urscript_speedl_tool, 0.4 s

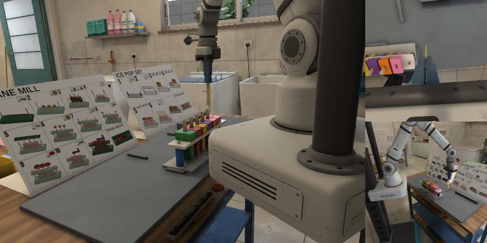R 89 126 1040, -2 100 2, 51 -1 86, 2. Base. Camera 1171, -1 26 96, 100 5 0

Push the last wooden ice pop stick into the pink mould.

speedl(in_tool([-0.111, -0.185, -0.018, -0.02, -0.02, 0.00]), a=5)
rq_move(255)
set_base([0.000, 0.000, 0.000])
